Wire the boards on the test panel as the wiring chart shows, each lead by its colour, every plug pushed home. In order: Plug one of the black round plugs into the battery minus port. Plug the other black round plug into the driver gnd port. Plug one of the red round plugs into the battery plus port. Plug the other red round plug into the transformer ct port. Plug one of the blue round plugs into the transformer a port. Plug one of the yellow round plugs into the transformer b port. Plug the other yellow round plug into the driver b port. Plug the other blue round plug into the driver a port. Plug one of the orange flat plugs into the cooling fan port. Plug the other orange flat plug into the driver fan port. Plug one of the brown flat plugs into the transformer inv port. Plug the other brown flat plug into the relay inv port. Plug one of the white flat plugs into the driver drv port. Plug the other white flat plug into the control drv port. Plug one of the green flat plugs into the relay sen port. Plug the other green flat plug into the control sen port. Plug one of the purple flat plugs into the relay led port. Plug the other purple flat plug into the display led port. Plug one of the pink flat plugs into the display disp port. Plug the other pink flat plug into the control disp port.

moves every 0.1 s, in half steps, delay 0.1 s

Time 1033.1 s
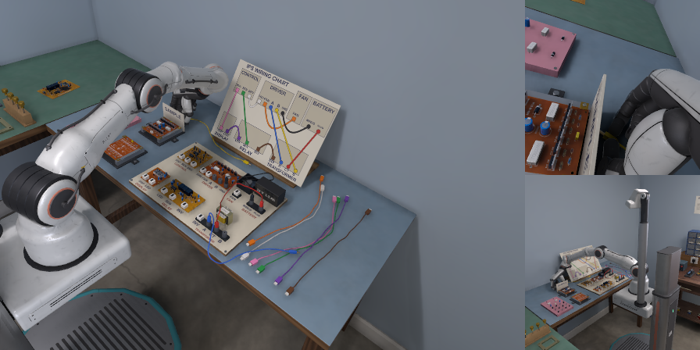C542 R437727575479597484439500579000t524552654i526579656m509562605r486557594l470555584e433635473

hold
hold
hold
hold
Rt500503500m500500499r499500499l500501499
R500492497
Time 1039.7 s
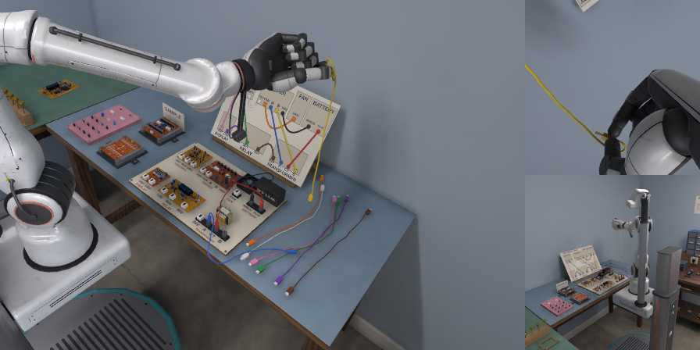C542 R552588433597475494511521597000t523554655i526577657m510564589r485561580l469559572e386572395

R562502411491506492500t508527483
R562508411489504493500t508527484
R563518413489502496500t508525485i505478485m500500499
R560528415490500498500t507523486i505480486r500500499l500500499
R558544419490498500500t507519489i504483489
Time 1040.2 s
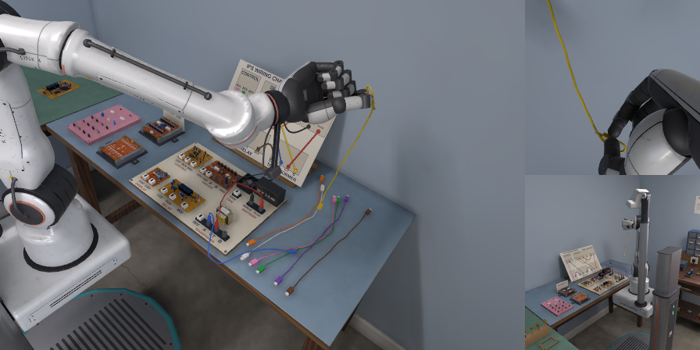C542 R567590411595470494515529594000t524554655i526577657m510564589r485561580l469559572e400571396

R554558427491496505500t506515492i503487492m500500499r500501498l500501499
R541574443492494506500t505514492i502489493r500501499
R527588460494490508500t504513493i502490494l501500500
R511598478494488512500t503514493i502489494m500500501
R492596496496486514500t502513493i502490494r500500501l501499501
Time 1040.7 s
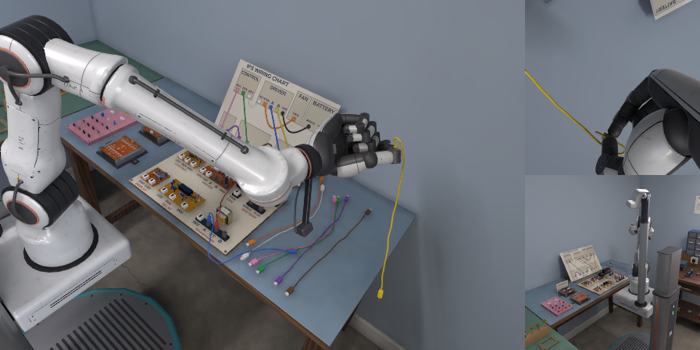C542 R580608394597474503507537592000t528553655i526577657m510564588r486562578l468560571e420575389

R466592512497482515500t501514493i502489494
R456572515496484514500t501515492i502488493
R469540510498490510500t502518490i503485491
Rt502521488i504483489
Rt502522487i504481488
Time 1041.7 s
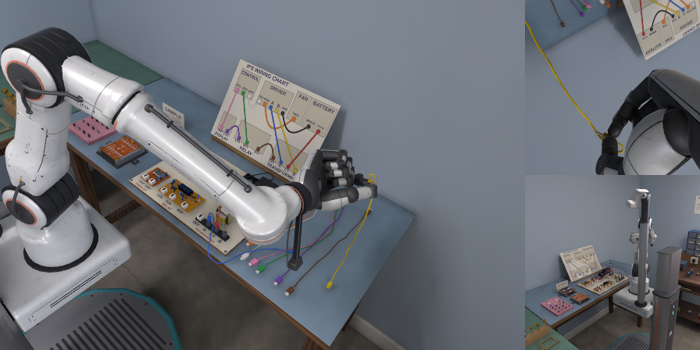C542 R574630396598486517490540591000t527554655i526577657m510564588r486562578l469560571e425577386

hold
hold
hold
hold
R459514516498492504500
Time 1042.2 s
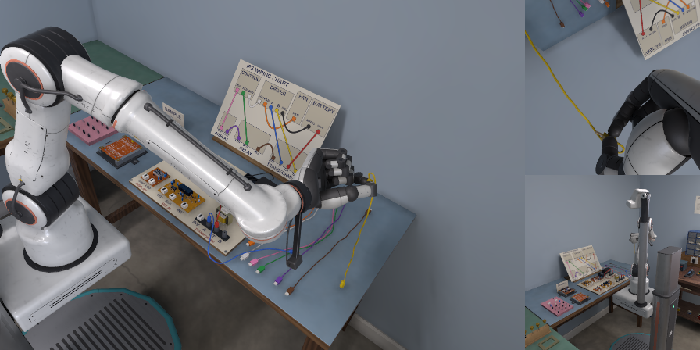C542 R574629396598486517490540591000t527554655i526577657m509564589r486561579l468559572e425577386

R419530530496482508500
R398530536496478508500
R403526535496478508500t501516491i503487492r499500500
R402524535496476508500t501519490i503484491
R404524537496476508500t502521488i504482489
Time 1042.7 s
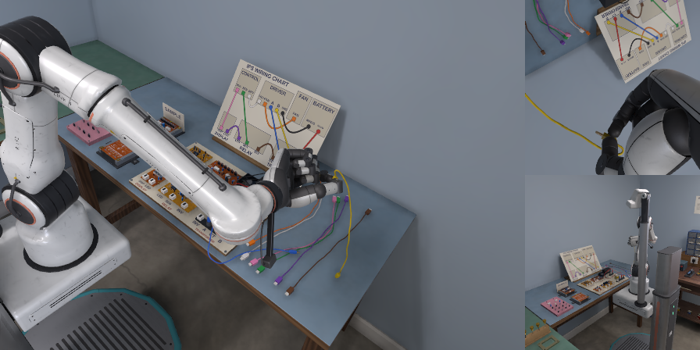C542 R555636404595492530475542587000t527554655i526577657m509564589r486561579l468559572e416574388

R404524537495476509500t502523486i503479486
R404526537495476509500t502525484i502477484
R408532539496472511500t503527483i506476484
R416542542499470514500
R431554545498468517500i505476484
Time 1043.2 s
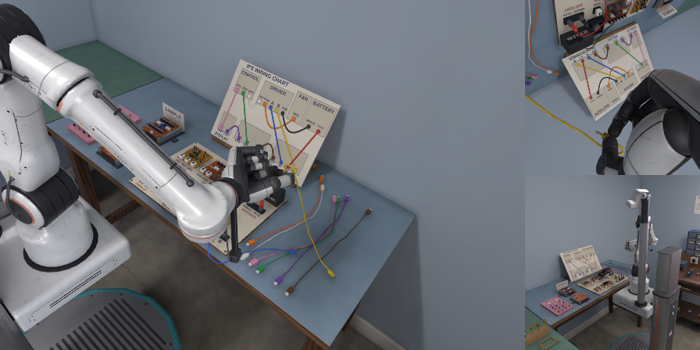C542 R529644415586502550454542578000t527554655i526577657m509564589r485561579l468559572e406572392

R448564544500466518500
R466572543501464520500
R482572541501464520500
R489572540501464517500t502525484i505478485
R489574540500464516500t501523486i504480487
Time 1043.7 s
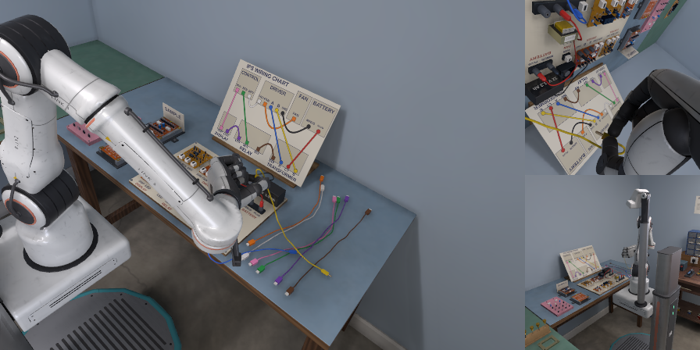C542 R515662428566515574426532560000t527554655i526577657m509564589r485561579l468559572e419575388

R489572537500466516500t501519489i504484490m500500498r500501498l501501499
R487572534498466517500t500514492i502488493
R475576520498468517500t500513493i502489494r500501499
R464576503500470518500m500500501r500500501l501500501
R452560472500478518500l501499501
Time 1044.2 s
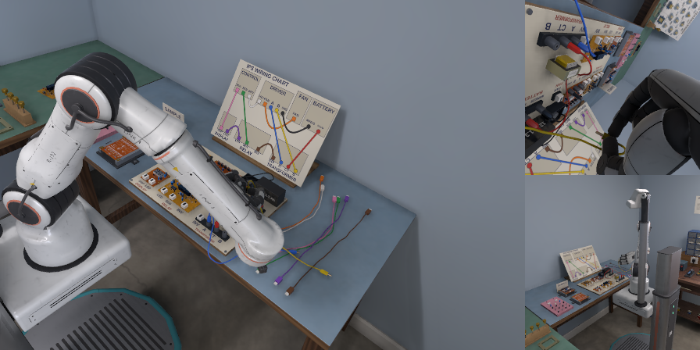C542 R510683438536523591407519532000t527554655i526577657m509564587r485562578l468560571e444587386

R446544446498486517500t501516491i503486492
R454538447499488514500t500514492i502488493
R471540464500486513500t500517490i503485491
R487526484t501519488i504483489
Rt501522487i504480488
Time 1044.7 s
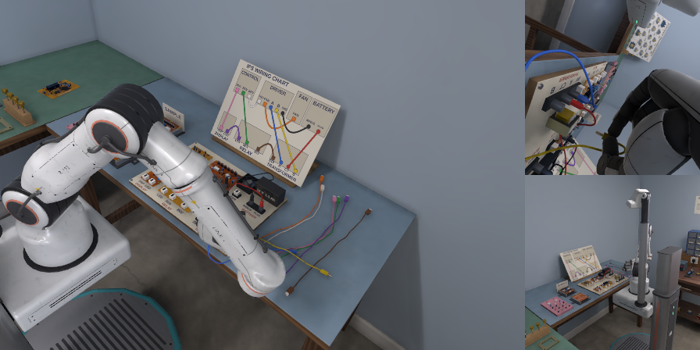C542 R498697428516526595401505516000t526554655i526577657m509564588r486562579l469560572e455596380

Rt502524485i505478486
R498498501t501521487i504481488
Rt501516490i503485491m500501498r500501498l500501499
Rt500513493i502489494m500500499
R498500501r500500499
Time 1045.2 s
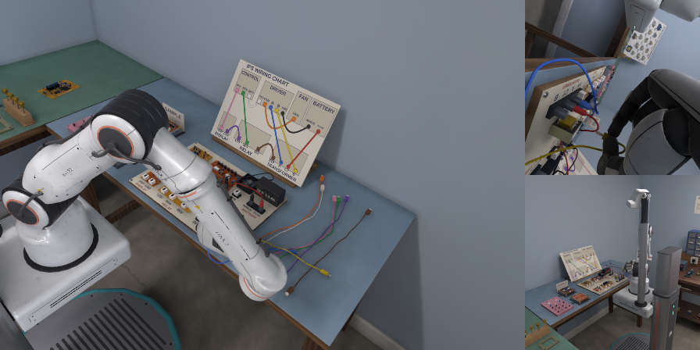C542 R497699427515526595401504515000t526554655i527577657m509565587r486562578l468560571e456597380

Rm500499501r500499501l501499501
hold
R500500500
hold
hold
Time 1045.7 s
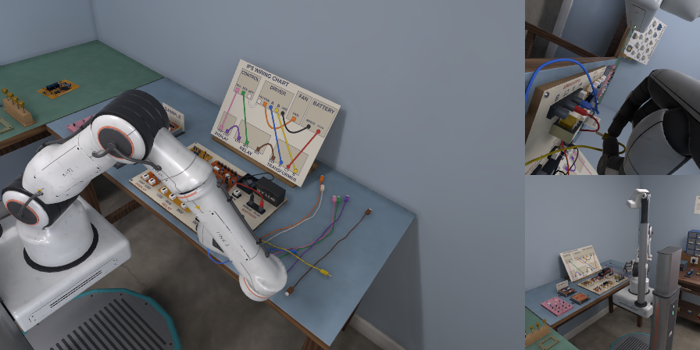C542 R497699427515526595401504515000t526554655i526577657m509564588r486561579l468559572e456597380

R497498500
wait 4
R498502501
R497522500507500505500
R496542498510498510500
R496544498511498507500t500514492i503487493m500500501
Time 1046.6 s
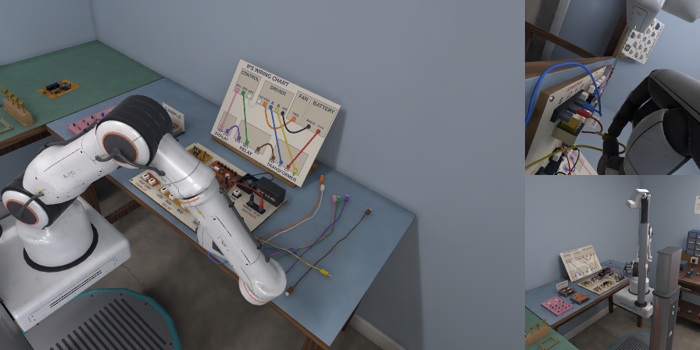C542 R497702427514524596401501515000t526554655i526577657m509564588r486561579l468559572e458599379

R497538500507500505500t500517490i503485491
R497528500503502503500t501519489i504482489
R497522500t501516492i503484491
R498518501t501513493i503487492
R498514501i503487493
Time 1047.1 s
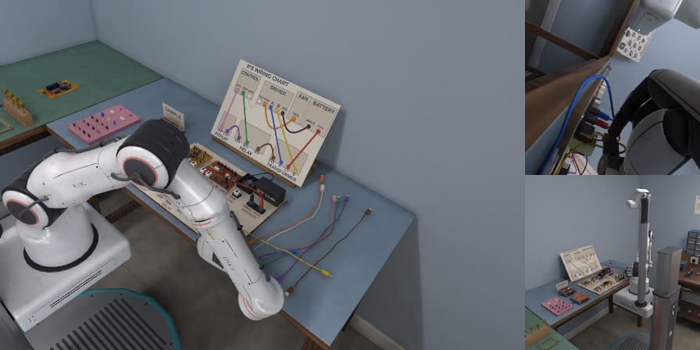C542 R497711427513520597401497514000t526554655i526577657m509564588r486561579l468559572e465609376

hold
R498502501500500500500t501515492i502485491
Rt501517491i502483490
Rt502520489i503480488
Rt503524486i505477485
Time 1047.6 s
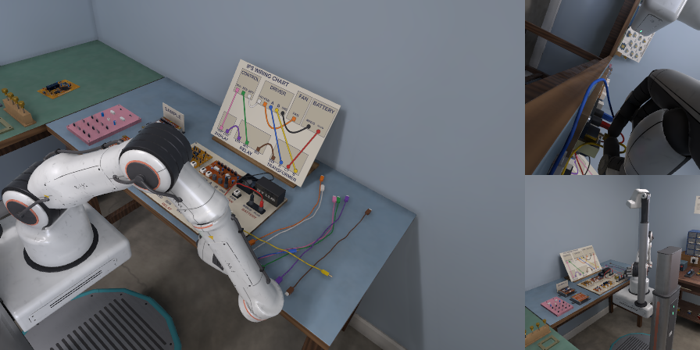C542 R497712427513519597401497514000t525554655i526577658m509564589r486561579l468559572e466610376

R497504503t504526484i506475482
R496510501t504528483i506473481
R496514501
R496514501
R496514501
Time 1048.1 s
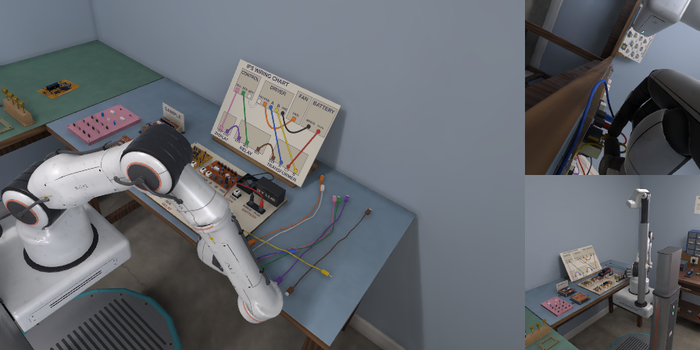C542 R497714427514519597401497515000t524555655i526577658m509564589r486561579l468559572e467611376

R497516503
hold
R496508501
hold
hold
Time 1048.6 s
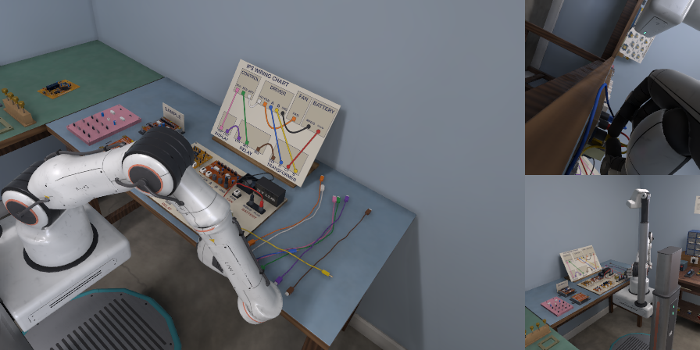C542 R497715427514520597401497514000t522555655i526577658m509564589r486561579l468559572e467612376

hold
R496504501t506524485i505476483m500500502r500500501l501499501
R496502501t504512493i503489491m500499507r499500504l502497504
Rt503497499i500504497m500498512r500497511l502496507
R497502500t502491501i498510499m500498512r500496512l501498511
Rt503491501i498510500m500498507l500499508
R499496498t501492500m500499504r500499504
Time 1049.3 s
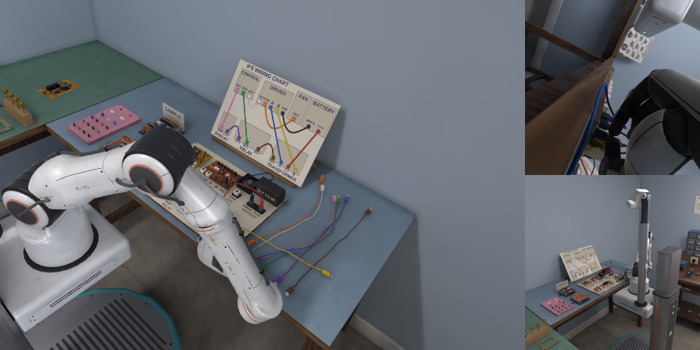C542 R497715427513520597401497514000t524552654i526581655m509562600r486558589l470555580e467612376

R497490490t500498499i500502500m500501503r500500502l500500502
R495482481l501500501
R495472475i500499500
R495462475
R494452474
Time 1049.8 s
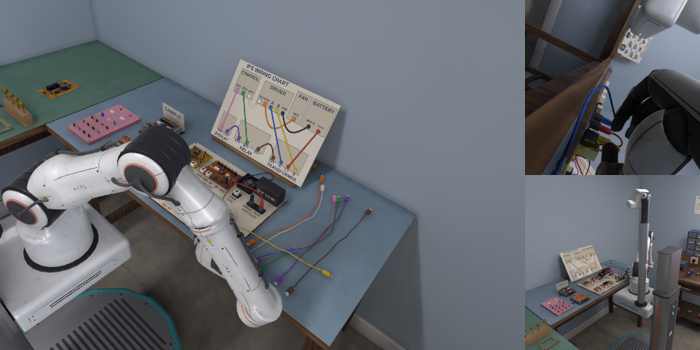C542 R496712423514520597401497515008t525545654i525588656m509562605r486557594l470555585e465610374

R495448475t500501501
R497466484
R498488494
hold
hold
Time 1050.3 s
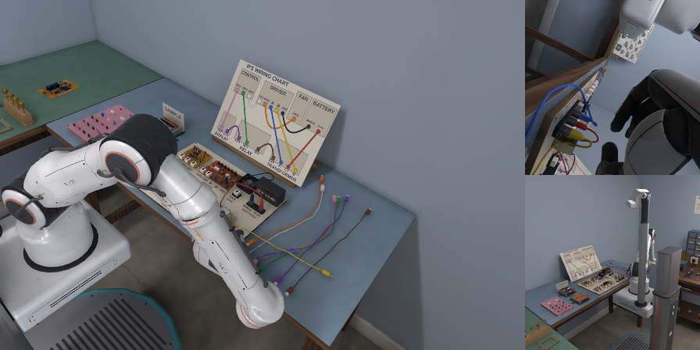C542 R496702418514520597401497515007t525546655i525588657m509562605r486557594l470555585e460604373

hold
R500480503485492494500
R502460506473486489500
R504450512467486488500
R508454516467484488500
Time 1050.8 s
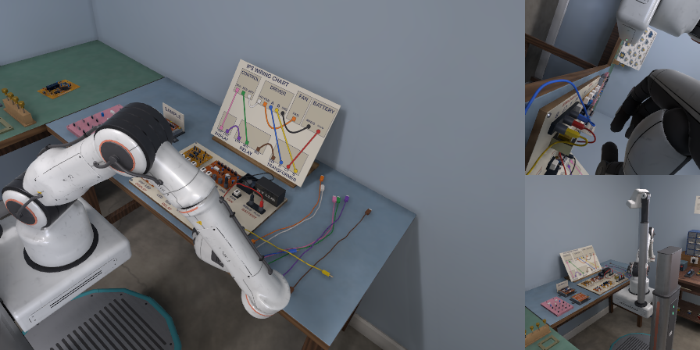C542 R496699418510529595400502510007t525546655i525588657m509562605r486557594l470555585e457599376

R513458523467484488500
R516462526467484488500
R518468529468486490500
R521472532470486488500
R523478535469484487500
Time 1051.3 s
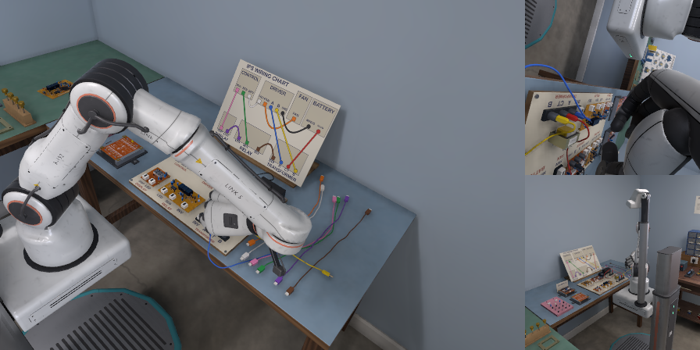C542 R499690424502556583401513493007t525546655i525588657m509562605r486557594l470555585e446587388

R525480537467484488500
R526486538467486488500
R524488539469486487500
R524490539469486487500
R523492538470486488500
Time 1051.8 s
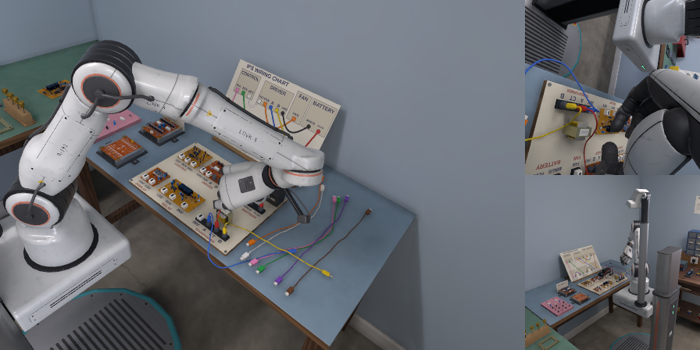C542 R506687433498578562405519474007t525546655i525588657m509562605r486557594l470555585e443585399

R523494538470486488500
R524496539469486487500
R524496539469486487500
R523496538469486487500
R523494538469486487500
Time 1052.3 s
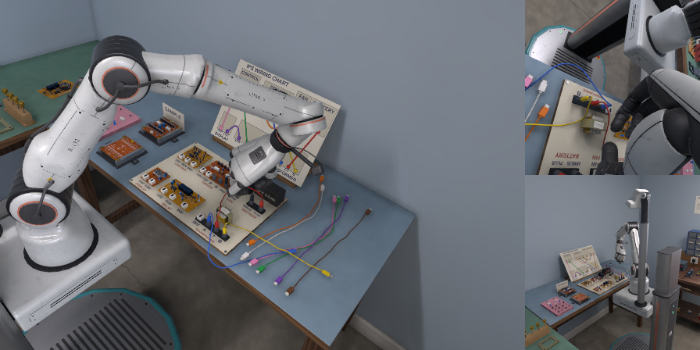C542 R513687442500593536412518455007t525546655i525588657m509562605r486557594l470555585e445588410

R523496538469486487500
R523496538469484487500
R524496539469484487500
R523496538469486487500
R523498535469486487500
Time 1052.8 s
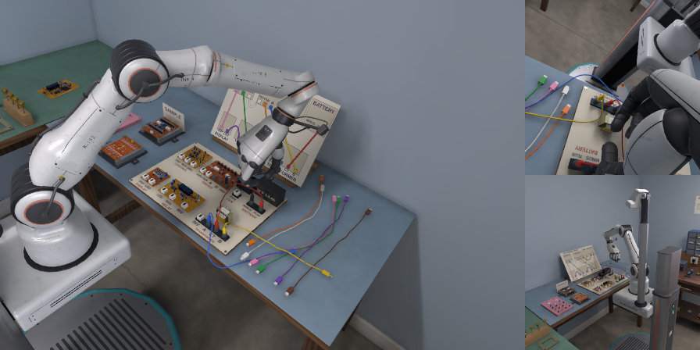C542 R521686451509600504423509437007t525546655i525588657m509562605r486557594l470555585e450597427

R523498535469486487500
R521498535471486487500
R513498523482490491500
hold
hold
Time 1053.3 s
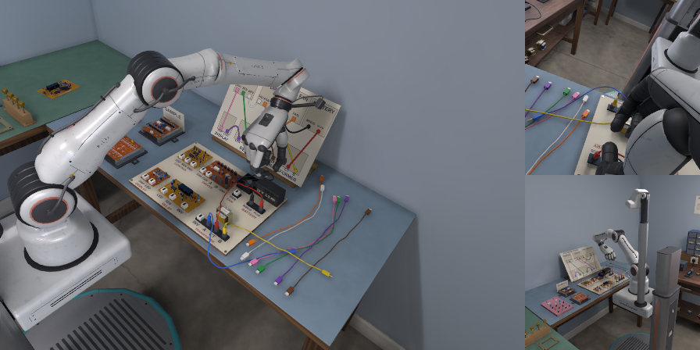C542 R527685459518597483430500428007t525546655i525588657m509562605r486557594l470555585e453606437

hold
hold
hold
R497498497
hold
R497500497
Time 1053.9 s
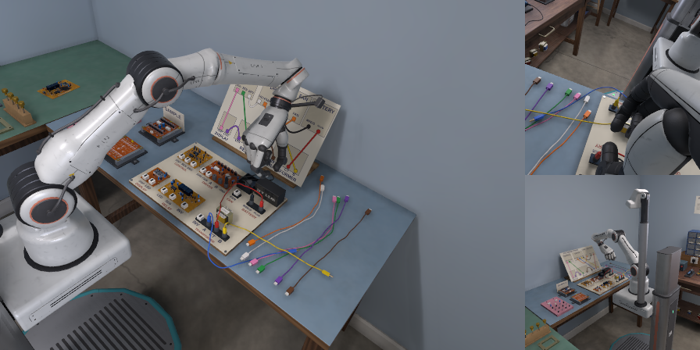C542 R527685458519597483431500428007t525546655i525588657m509562605r486557594l470555585e453606437

hold
hold
hold
B499498500
B497491500
B494480500
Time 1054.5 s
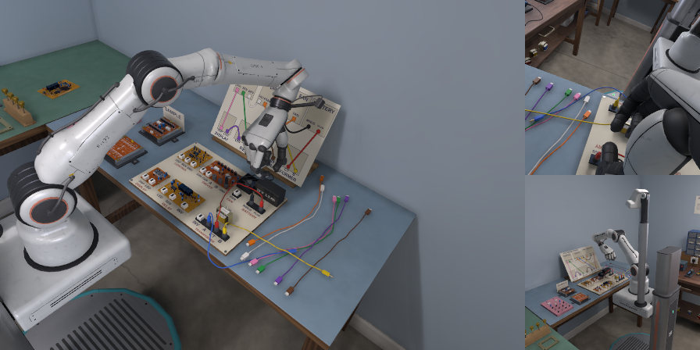C542 R527686458519597483431500428007t525546655i525588657m509562605r486557594l470555585e453606437

B490470500
B487461500
B484454500
B482447500
B480441500
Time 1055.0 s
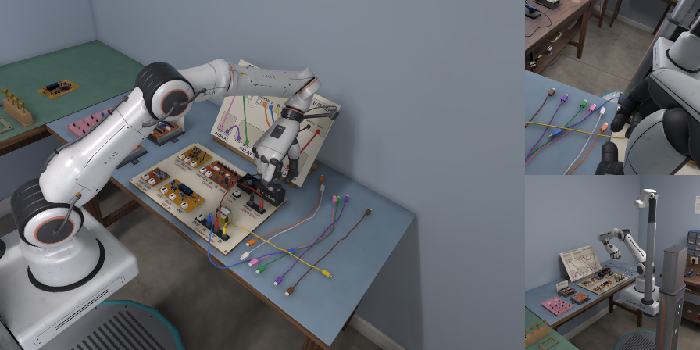C542 R537685443519597482431500428007t525546655i525588657m509562605r486557594l470555585e462605421

R500498497 B479437500
B479437500
B479438500
B480439500
B481442500
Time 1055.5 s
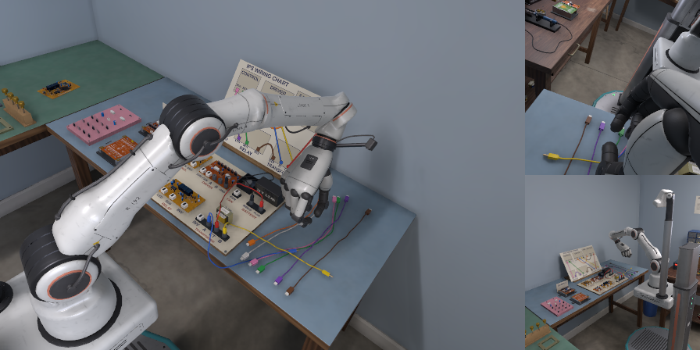C542 R556685412519597483431501428007t525546655i525588657m509562605r486557594l470555585e481605391

B482446500
B484453500
B487461500
B490469500
B493479499
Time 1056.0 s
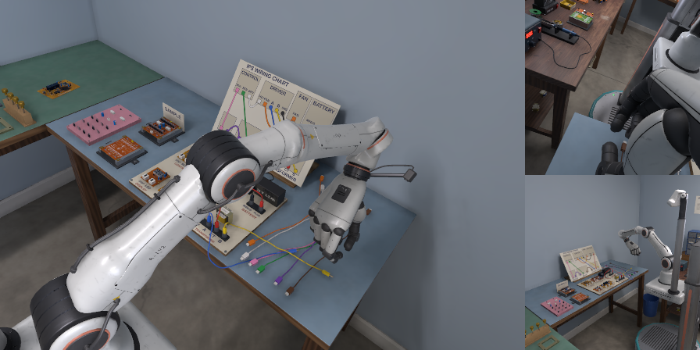C542 R572685386518597483431501428007t525546655i525588657m509562605r486557594l470555585e498606364

B496490500
hold
hold
hold
hold
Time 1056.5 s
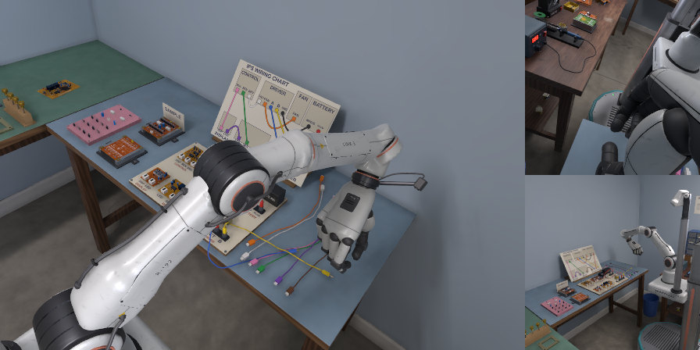C542 R574685383519597483431501428007t525546655i525588657m509562605r486557594l470555585e499606362

hold
hold
R498504504
R496528527
R492556550
R492570563
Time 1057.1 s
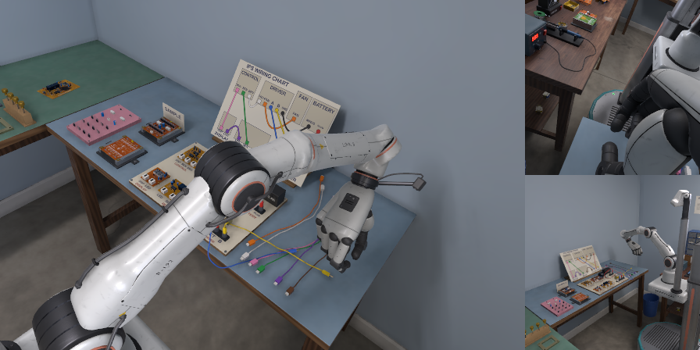C542 R574688385519597483431501428007t525546655i525588657m509562605r486557594l470555585e500608363

R492572566
R490570564
R491570562502500499500
R493570552
R496564537
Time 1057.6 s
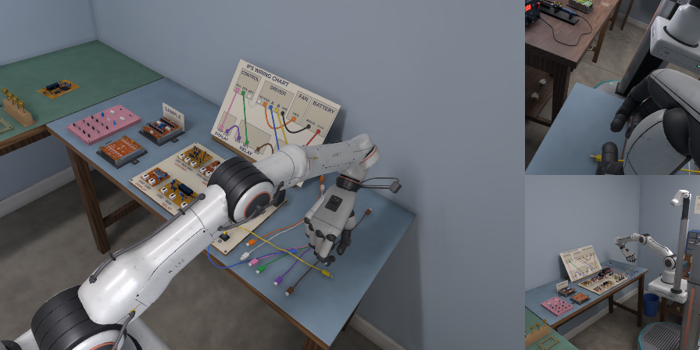C542 R572708402518597482430499428007t525546655i525588657m509562605r486557594l470555585e504626374

R497538518
hold
hold
hold
hold
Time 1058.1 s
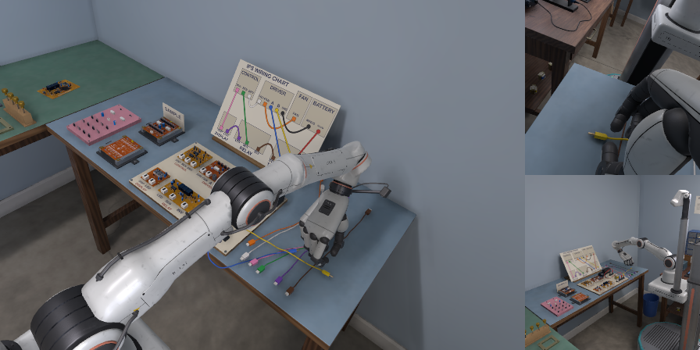C542 R571717407519597482430500428007t525546655i525588657m509562605r486557594l470555585e505633378

hold
R496518483500492500500
R492536468500486500500
R492538471500486500500
R493532482
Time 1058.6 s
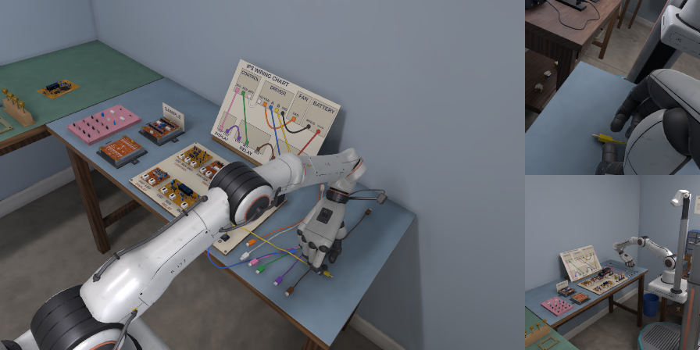C542 R570722404520597483435500424007t525546655i525587657m509562605r486557594l470555585e504629377

R497526493
R499522496500498500500
R499512498
hold
hold
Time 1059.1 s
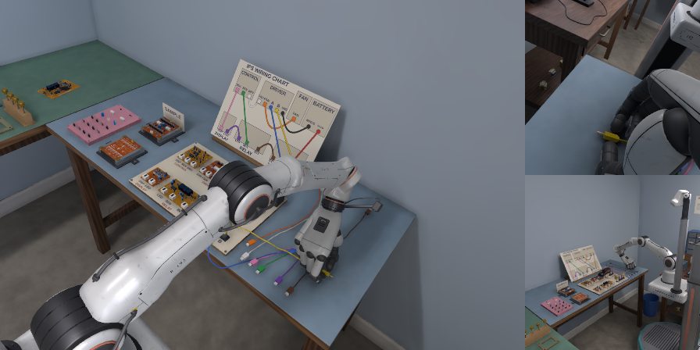C542 R570728402520597484437500422006t525547655i525587656m509562605r486557594l470555585e504628376

Rt499502500i500497500
Rt499504500i500495500
hold
R499502498t500503500i501495500
Rt500502500i501495500
R497500497t500502500
Rt500503500i500495500
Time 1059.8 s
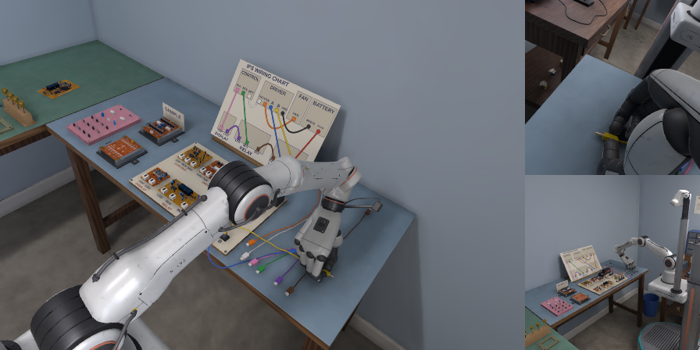C542 R570728402520597484437500422000t525551654i526581656m509562605r486557594l470555585e504628376

Rt500502499i500497498
Rm500500498r500500498l500500498
Rt500503499i500496498m500500497r500500497
Rm500500497l500501498
Rm500500498r500501498l501501498
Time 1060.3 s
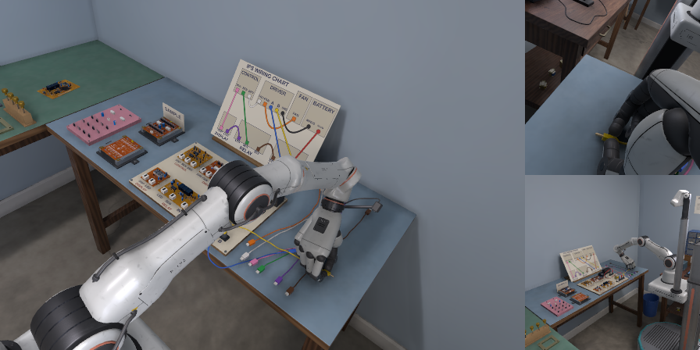C542 R570728402520597484437500422000t525552654i526578656m509562604r486557592l470555583e504628376

hold
Rt500504499
hold
R499496498
R499488498
R498476501502502499500
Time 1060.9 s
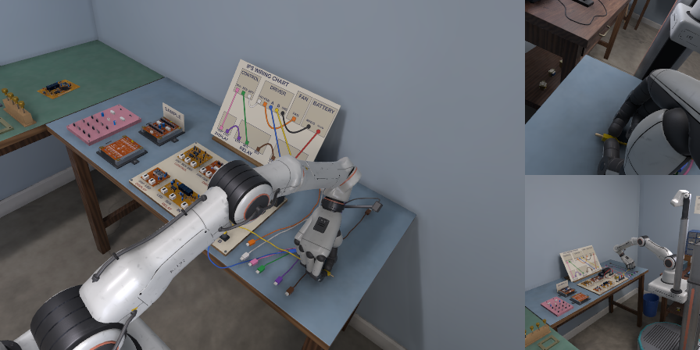C542 R570727402520597484437500422000t524552654i526577656m509562602r486558590l470556581e504628376

R495464504509510495500t501504499i501496499m500500499r500500499
R489458506518518490500t501505498m500500498r500500498l500500499
R485454510523522487500i501495498m500500497r500500497l500500498
R480454514524524488500t500506497i501494497m500500497l500501497
R475456517524524488500t500507497i501493497m500500497r499501498
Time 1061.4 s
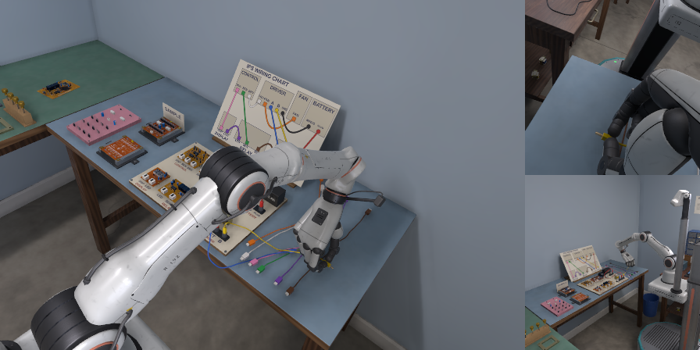C542 R568718405527596494428516432000t525553654i526577657m509562599r486558588l470556580e500617372

R475458520526524487500t500508497
R474458521527524489500i501492496
R474458521527522489500t501509496
R472460523527522489500i502491495
R471460524527524489500t501510495
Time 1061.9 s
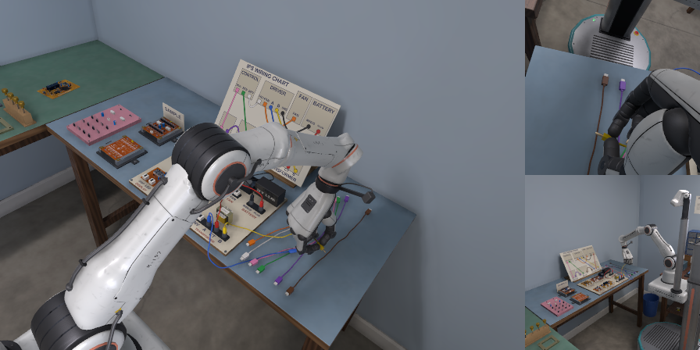C542 R561705413540591510418541459000t525553655i526577657m509562597r486558587l469557578e489596361

R469460522527524489500i502490494
R468460524527522489500t501511495
R467460526527520489500
R467462529527522489500t501512494i502488493r500500499
R464464529527522489500
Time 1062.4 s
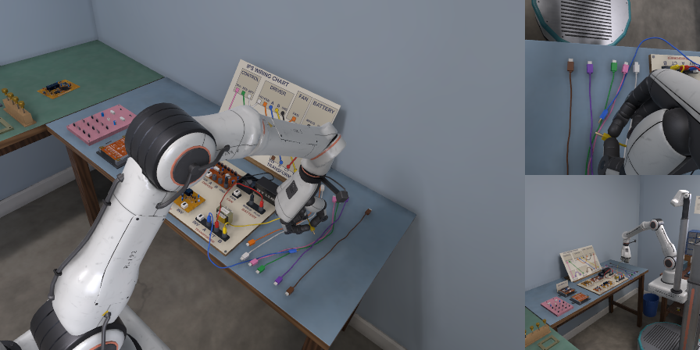C542 R555696420553582520418556486000t525553655i526577657m509562597r486558587l469557578e478585353

R461468532530520489500t502513493i503487492m500500499l501500499
R457472535529518492500
R453476541529520492500t502515493i503486492r500501499
R450484543529520492500
R445490547532520492500t501515492i501485491m500500499r500501498l500500499
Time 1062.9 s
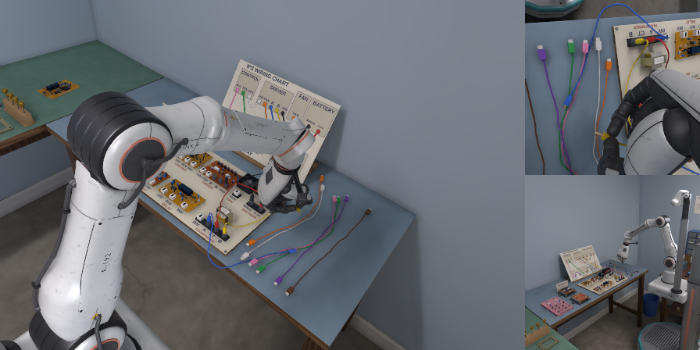C542 R544688431566570528425564519000t525554655i528577657m509562596r486558585l470557577e464577344

R442494549532518492500
R439496552531518493500t502516491i502484490m500501498
R441498551530518496500
R439500552532516495500t502517490i502483489l501500499
R440500554532514495500
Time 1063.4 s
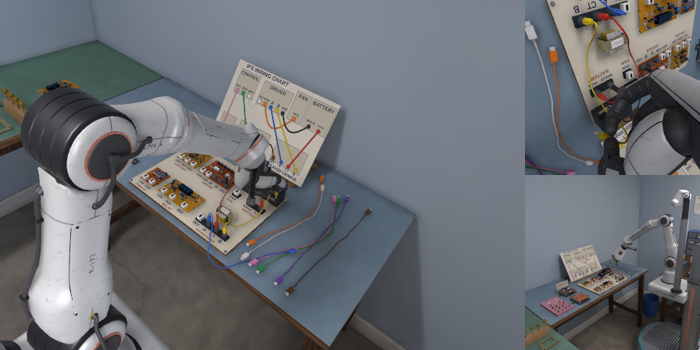C542 R530686445576556531436558550000t524554655i533576657m509563594r486559584l469557576e455574339

R439500555530514496500t504519490i499483489m500500499r500501499
R439498555529516497500
R438496553529514497500t505520489i504481488r500501499l500501499
R433492557529514497500
R433492560530512499500t505521488i504480487m500500499r499500499
